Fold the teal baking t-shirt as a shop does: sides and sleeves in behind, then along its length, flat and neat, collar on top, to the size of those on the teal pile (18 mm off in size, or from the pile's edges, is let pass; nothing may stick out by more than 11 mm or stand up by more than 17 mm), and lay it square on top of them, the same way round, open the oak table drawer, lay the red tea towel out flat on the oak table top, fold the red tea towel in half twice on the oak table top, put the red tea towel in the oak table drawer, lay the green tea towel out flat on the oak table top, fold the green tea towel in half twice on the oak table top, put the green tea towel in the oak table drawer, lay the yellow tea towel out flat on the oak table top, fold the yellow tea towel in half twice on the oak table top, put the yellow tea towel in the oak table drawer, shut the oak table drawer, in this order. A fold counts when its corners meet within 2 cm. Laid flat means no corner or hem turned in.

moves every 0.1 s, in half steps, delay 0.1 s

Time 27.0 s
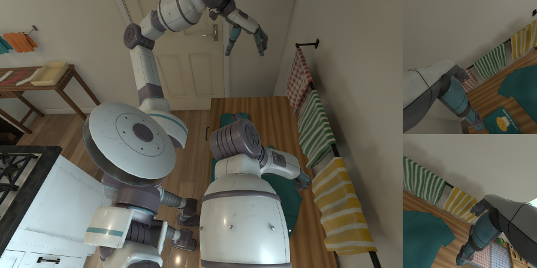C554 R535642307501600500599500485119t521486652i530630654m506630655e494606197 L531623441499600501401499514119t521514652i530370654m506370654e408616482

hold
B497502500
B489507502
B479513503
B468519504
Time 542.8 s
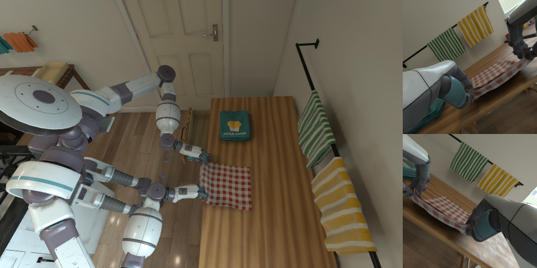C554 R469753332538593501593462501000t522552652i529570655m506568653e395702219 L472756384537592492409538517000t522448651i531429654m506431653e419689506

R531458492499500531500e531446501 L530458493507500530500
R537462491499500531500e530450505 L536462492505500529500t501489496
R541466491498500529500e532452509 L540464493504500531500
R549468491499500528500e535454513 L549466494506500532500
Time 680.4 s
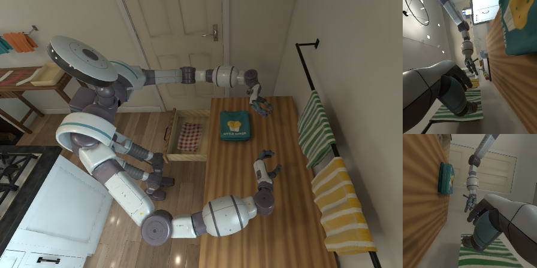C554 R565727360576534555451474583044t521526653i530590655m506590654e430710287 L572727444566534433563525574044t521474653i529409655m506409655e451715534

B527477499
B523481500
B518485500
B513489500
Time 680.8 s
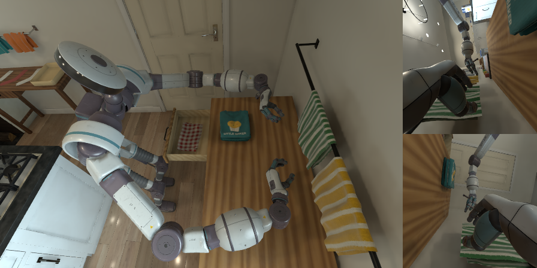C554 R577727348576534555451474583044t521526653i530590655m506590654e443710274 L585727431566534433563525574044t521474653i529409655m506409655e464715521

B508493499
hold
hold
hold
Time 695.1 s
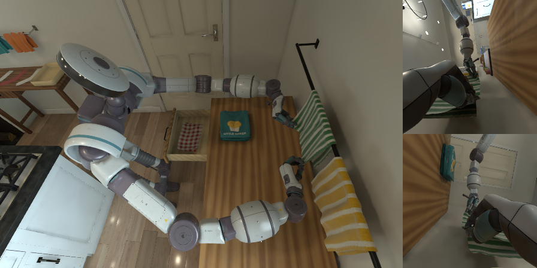C554 R592726355577534555452474584000t521551651i530566653m506564652e456708284 L597726417565533432563526573000t521453654i530436655m506438655e476713505

Lt501485495i499512496m500506497
Lt502478492i499516494m501508496
Lt502478492
hold
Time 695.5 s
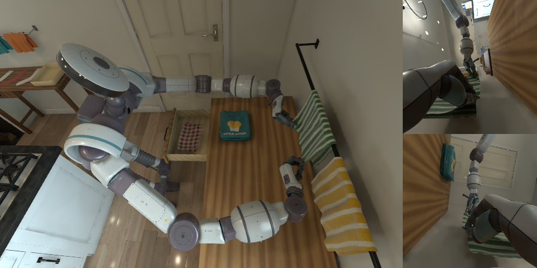C554 R592726355577534555452474584000t521551651i530566653m506564652e456708284 L597726417565533432563526573000t521452654i531438655m506439655e476713505

Li498514494
hold
hold
R493498500501500503500 L493498500500500504500
R486496500501500510500 L484496502501500510500
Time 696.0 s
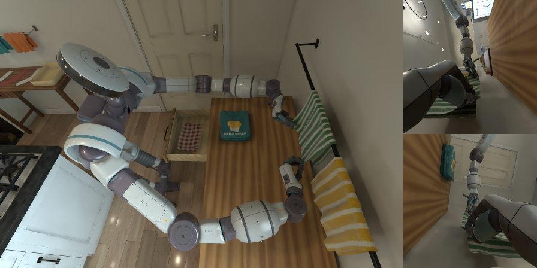C554 R592726355576534555452474584000t521551651i530566653m506564652e456708284 L597726417565534432563527573000t521452654i530438655m506439655e476713505

R477492502502500516500 L476494504502500516500
R472484503501500520500 L470490502501500520500
R469482504500500522500 L466486502500500522500
R469480504502500523500 L466484504503500521500
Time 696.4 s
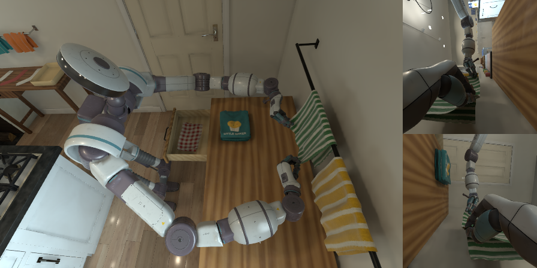C554 R587724355572543555456467584000t521551651i530566653m506564652e454706280 L591725417561542433559533574000t521452654i530438655m506439655e474712510

R469480504502498523500 L467482503503500521500
R468478501502498523500 L467480503500502522500
R467474503503498521500 L465482503499502523500
R467474503503500521500 L465478503500502522500
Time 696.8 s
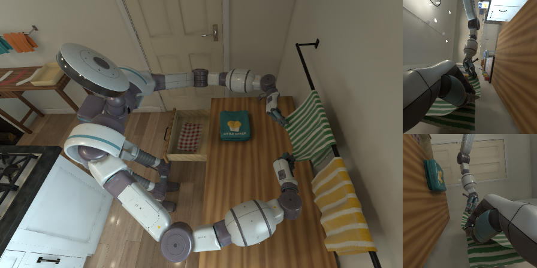C554 R578719356563554556463458583000t521551651i530566653m506564652e451701273 L583721418552554434551542575000t521452654i530438655m506439655e471708518

R465470503504498519500 L463472502501502520500
R463466502504498519500 L462470504500502519500
R462460504504498519500 L462462504498502518500
R465460503504498517500 L466460504498502518500
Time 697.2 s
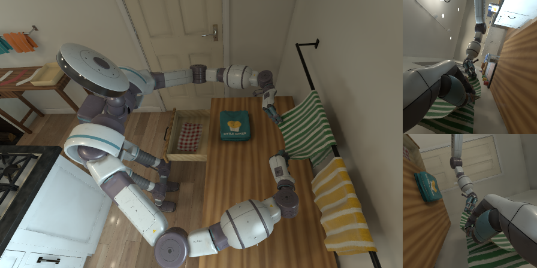C554 R570712357554561558469451581000t521551651i530566653m506564652e448696268 L574714419543561434545549574000t521452654i530438655m506439655e469704524

R477474502502498511500 L479474503500502512500
L492494502
hold
hold
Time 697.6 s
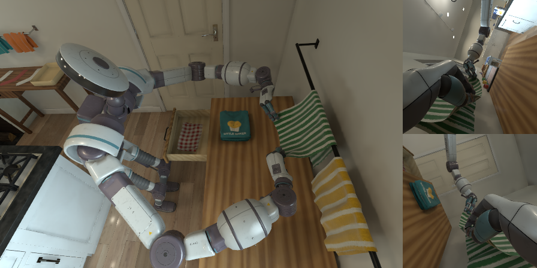C554 R567709357551563559471448581000t521551651i530566653m506564652e447694266 L571711419540563433543551574000t521452654i530438655m506439655e468702526

hold
hold
R498498499 L498498499
hold
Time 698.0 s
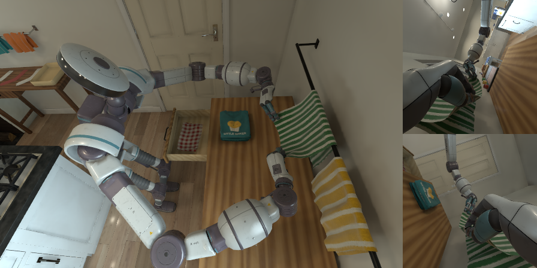C554 R567709357551563559471448580000t521551651i530566653m506564652e447694267 L571711419540563433543551574000t521452654i530438655m506439655e468702526

R501498498
L500500500
hold
hold
R490490501501500503500 L492488502500500504500
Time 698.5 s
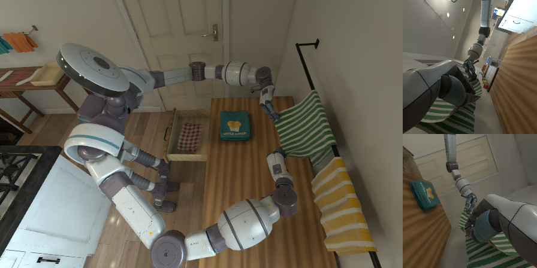C554 R567708357551563559471448580000t521551651i530566653m506564652e447694266 L571711419540563433543551574000t521452654i530438655m506439655e468702526

R480476501502500508500 L482474503499502509500
R471458500503500514500 L471458505499502513500
R463450502504498517500 L463448505499502516500
R460444500504498517500 L462444507500502519500
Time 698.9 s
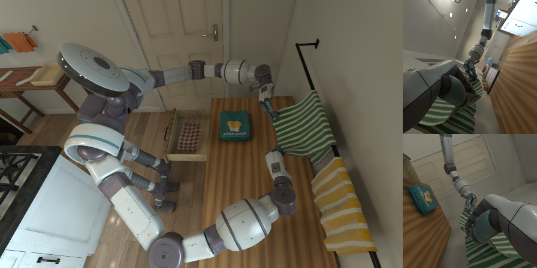C554 R563704357547565560474446580000t521551651i530566653m506564652e445691264 L567706420535565433541554573000t521452654i530438655m506439655e468699528

R461444501503498518500e487464480 L461444506500502519500
R464446501504498519500e490462482 L462444507500502519500
R464444501504498519500e489468484 L463444505498502518500
R464446501504498519500e488474485 L463444505498502518500
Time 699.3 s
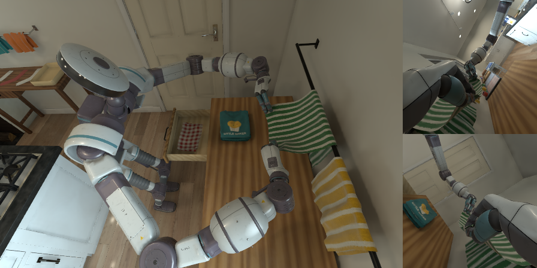C554 R553690358536570562482440578000t521551651i530566653m506564652e442682259 L558693421524570432532560573000t521452654i530438655m506439655e465692534

R464442501505498518500 L463444505500502519500
R463442502505498515500 L465442503498502518500
R465444503503498514500 L465444503497502515500
R466444502504500512500 L465444506497500512500
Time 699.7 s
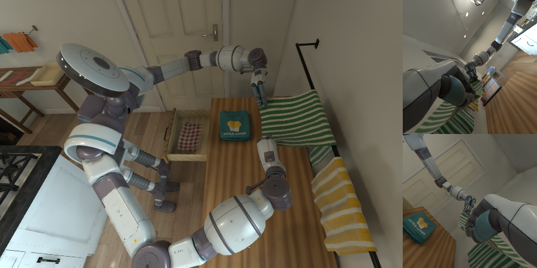C554 R546680358528571564488436576000t521551651i530566653m506564652e440678256 L550682422516571432526564573000t521452654i530438655m506439655e464687537

R466444502506500509500 L465444506496498509500
R464444501506502506500 L465444506496498507500
R466444502504502505500 L463442505496500507500
R466442502506502506500 L465442503496500507500
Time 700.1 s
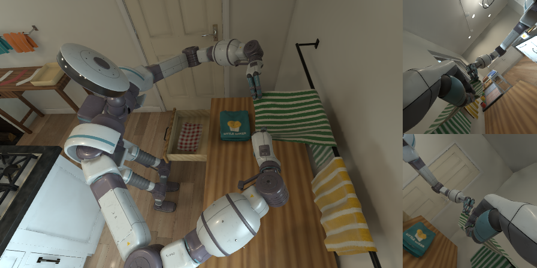C554 R537666359523571566494433574000t521551651i530566653m506564652e435672252 L542668423511571430520567571000t521452654i530438655m506439655e461682542

R466442502506502506500 L466442504496498507500
R466442502506500506500 L466442504496498507500
R467440503506500506500 L465440506497500508500
R467442503503502507500 L466442504497500508500
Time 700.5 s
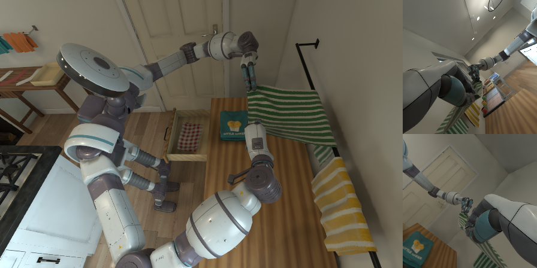C554 R531655359521570569497430572000t521551651i530566653m506564652e432669250 L535657424509570429516570570000t521452654i530438655m506439655e458678545

R468442501503502507500 L467442503496498507500
R466442502506500506500 L467442503496498507500
R468442501506502506500 L466440504496500507500
R468440501506502506500e482470491 L467440503496500507500
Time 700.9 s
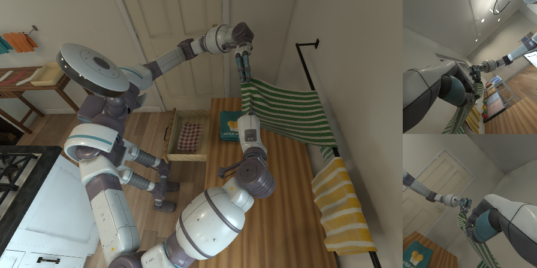C554 R522640360518568571501428569000t521551651i530566653m506564652e428663248 L527642425506568427511572568000t521452654i530438655m506439655e456672548

R470440502506502506500e484470492 L467440503496498507500
R469440504504502505500e487476494 L469440504496498507500
R469444504503502507500 L469444504497498508500
R470438502506500506500 L469438504496498507500
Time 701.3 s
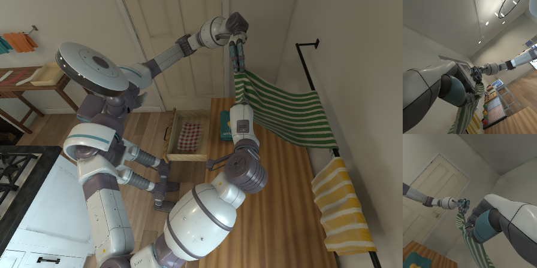C554 R516629360517567572505426567000t521551651i530566653m506564652e425659246 L521631425503567426507574567000t521452654i530438655m506439655e454668550

R473442502506500506500 L470442502496500507500
R476446501504502505500 L473444502496500507500
R478452500504502505500 L477452502
R483464501 L483464501498498503500
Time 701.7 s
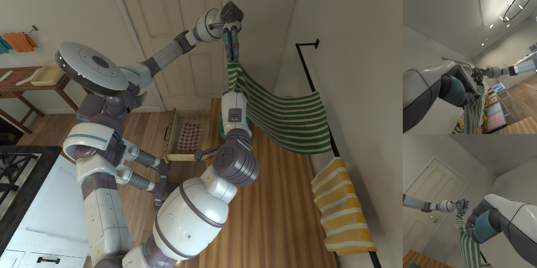C554 R510616361515565574509424565000t521551651i530566653m506564652e424654246 L515618426501565424502576565000t521452654i530438655m506439655e453663551

R489476502503500502500 L489476502
R496488502 L494488501499500502500
hold
hold
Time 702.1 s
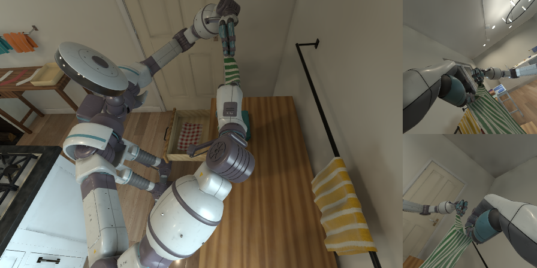C554 R507610361514564576511423563000t521551651i530566653m506564652e423652245 L512612426500564424500576564000t521452654i530438655m506439655e452660551

R500500500
hold
hold
B499499500
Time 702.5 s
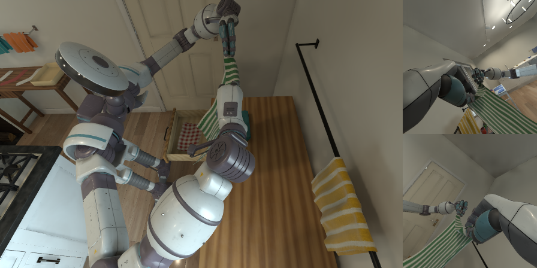C554 R507610361514564576511423563000t521551651i530566653m506564652e423652246 L512612426500564423500577564000t521452654i530438655m506439655e452660551

B496496500
B492490500
B487483500
R493498493500500500500 B482477500
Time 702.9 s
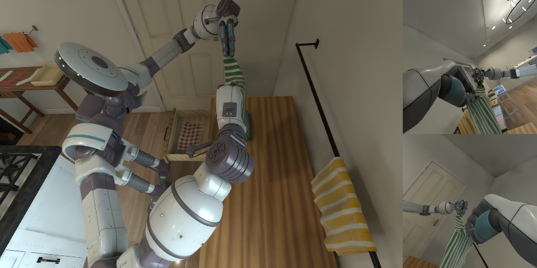C554 R506611360513564575511423563000t521551651i530566653m506564652e421652244 L511613425500564423500577564000t521452654i530438655m506439655e451660549

B478473501
B475469501
B473467501
B472465500
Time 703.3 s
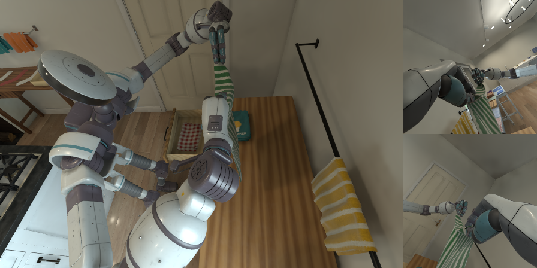C554 R496610349513564576511423563000t521551651i530566653m506564652e411652233 L500612414500564423500577564000t521452654i530438655m506439655e440660539

B471465500
B472465501
B474467501
B476470500
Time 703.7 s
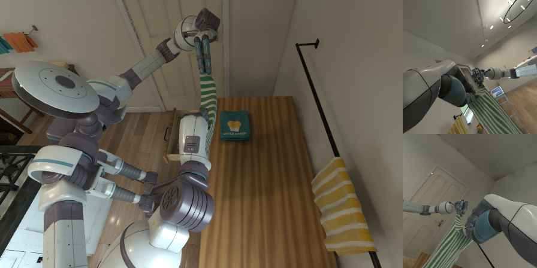C554 R480610334513564576511423563000t521551651i530566653m506564652e395652216 L485612398500564423500577564000t521452654i530438655m506439655e423660522

B479475500
B483480501
R504500505 B488485501
B492490500
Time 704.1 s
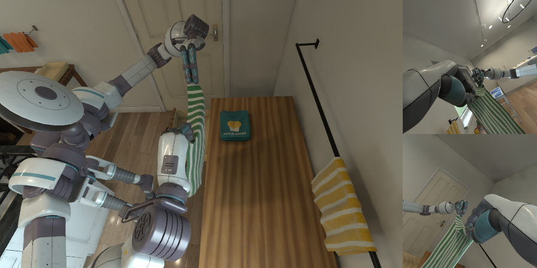C554 R471610325513564576511423563000t521551651i530566653m506564652e388652209 L476612389500564424500576564000t521452654i530438655m506439655e416660515

hold
hold
hold
hold
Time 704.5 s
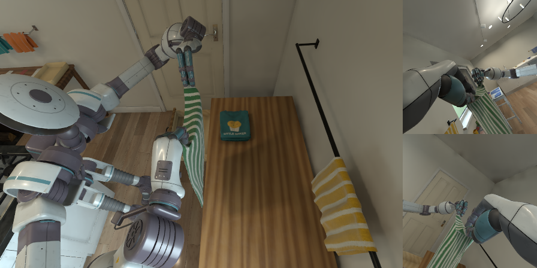C554 R469610322513564576511423563000t521551651i530566653m506564652e386652207 L474612387500564424500576564000t521452654i530438655m506439655e414660512

hold
hold
hold
hold
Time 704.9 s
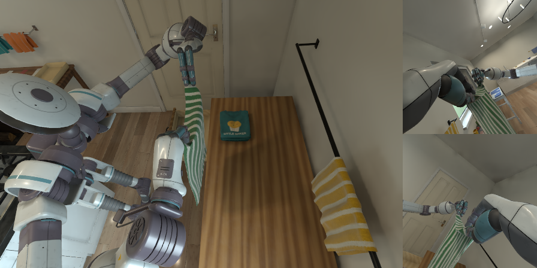C554 R470610323513564576511423563000t521551651i530566653m506564652e386652207 L474612388500564423500577564000t521452654i530438655m506439655e414660513

hold
hold
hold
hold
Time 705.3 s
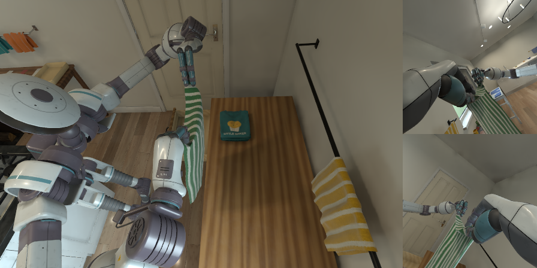C554 R470610323513564576511423563000t521551651i530566653m506564652e386652207 L474612388500564423500577564000t521452654i530438655m506439655e414660512

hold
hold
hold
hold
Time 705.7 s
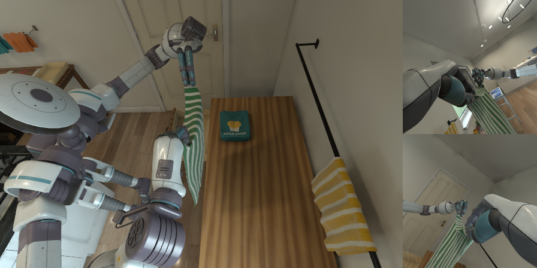C554 R470610323513564576511423563000t521551651i530566653m506564652e386652207 L474612388500564423500577564000t521452654i530438655m506439655e414660512

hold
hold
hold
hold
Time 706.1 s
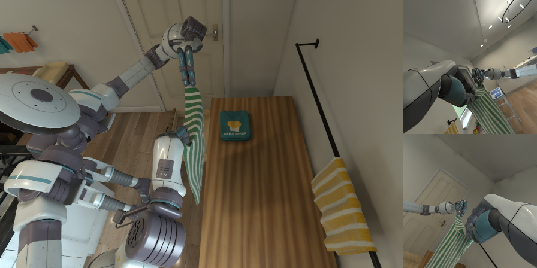C554 R470610323513564576511423563000t521551651i530566653m506564652e386652207 L474612388500564423500577564000t521452654i530438655m506439655e414660512

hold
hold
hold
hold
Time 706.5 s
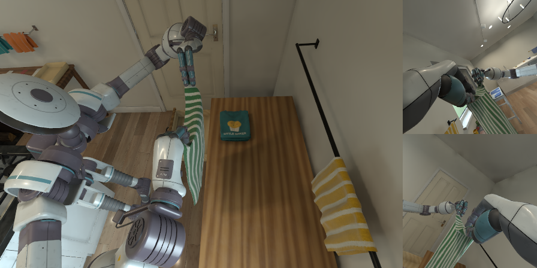C554 R470610323513564576511423563000t521551651i530566653m506564652e386652207 L474612388500564423500577564000t521452654i530438655m506439655e414660512

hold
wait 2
R503502499 L504502498
R505502496500502500500 L507504497
R509504497 L511506498
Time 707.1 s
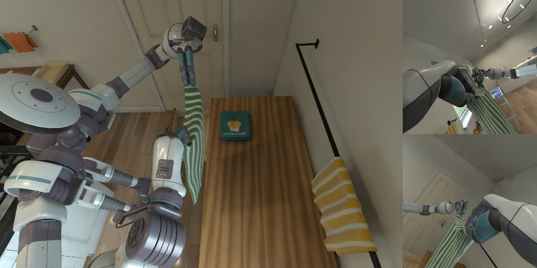C554 R470610323513564576511423563000t521551651i530566653m506564652e386652207 L474612388500564423500577564000t521452654i530438655m506439655e414660512

R513504499500502500500 L514506497500498500500
R517506499500502500500 L517506496
R520506499500504500500 L520506499500498500500
R525508497 L527508498500496500500
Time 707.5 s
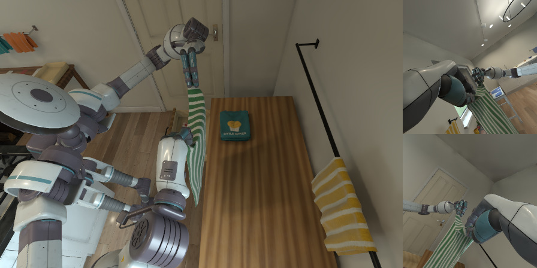C554 R473611322514564575512423563000t521551651i530566653m506564652e387652207 L477614387501564423500577564000t521452654i530438655m506439655e415661511

R531510496500504500500 L532510499500494500500
R538514496500504500500 L537512498
R545516496500506500500 L544514498497494501500
R553518496503508499500 L553516496497492501500
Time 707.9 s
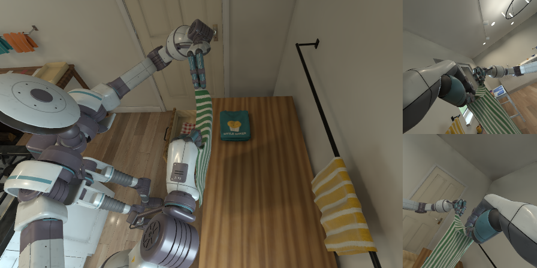C554 R479614322516564575514423563000t521551651i530566653m506564652e389653209 L484616387503564423498577564000t521452654i530438655m506439655e417661509

R558520495503508499500 L558520495500492500500
R566522493500508500500 L568522494500492500500
R571524493500508500500 L573522494498492499500
R578526493501510498500 L580526494498490499500
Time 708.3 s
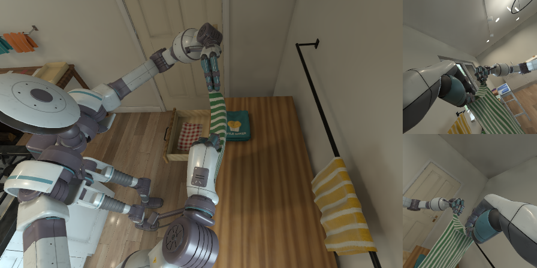C554 R492618320520563575517423561000t521551651i530566653m506564652e395655212 L496620386507564423494577563000t521452654i530438655m506439655e422663505

R583528494501512498500 L584528495498488499500
R588530492501512498500 L588528492498488499500
R591530492501512498500 L591528492500488500500
R595532490500512500500 L595532492500488500500
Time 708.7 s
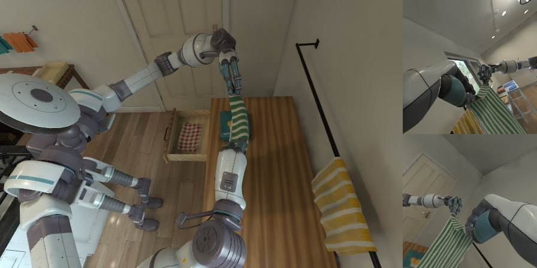C554 R512624319526563574521422559000t521551651i530566653m506564652e405658219 L517627384513562423489578562000t521452654i530438655m506439655e431665496

R596532491500512500500 L595532492498486499500
R598534492501514498500 L598532492498486499500
R597532493501514498500 L598530492498486499500
R595532492501514498500 L595530492499486497500
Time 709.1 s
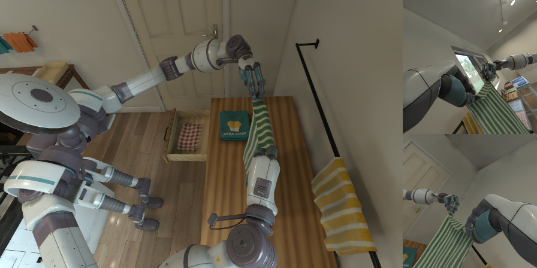C554 R531631317531562572526422557000t521551651i530566653m506564652e413659226 L536633383518562424485578560000t521452654i530438655m506439655e437666489

R594530491501514498500 L593530493499488497500
R589528491499512497500 L588528492500488500500
R585526490499512497500 L586526491500488500500
R579526492501512498500 L581524493499488497500
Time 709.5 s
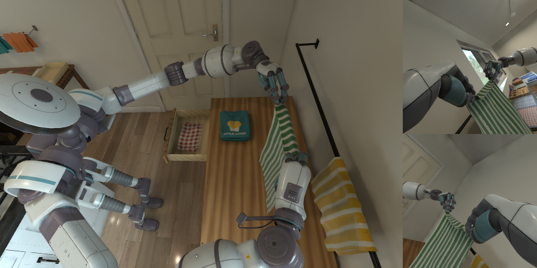C554 R551637315537561570530421554000t521551651i530566653m506565652e424661237 L556640381524561425480579558000t521452654i530438655m506439655e445667476

R574524493501512498500 L575524494499488497500
R568522494500510500500 L567522496500488500500
R563518495498510499500 L560518496500490500500t502479492
R554516497499508497500 L553516496501492498500
